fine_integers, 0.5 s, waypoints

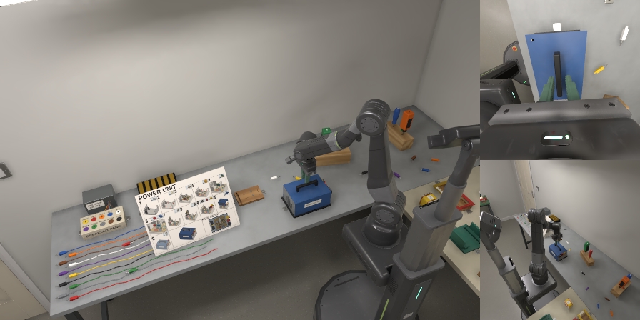R 396 207 170, 0 0 -100, 100 3 0, 22. Base. Camera -732 833 1470, 71 -20 -67, -33 -94 -8
39606,20669,16955,21809,22569,-56,2156,0,0,0

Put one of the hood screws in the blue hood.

46279,32245,14229,14965,27593,-5,2156,4,17,0
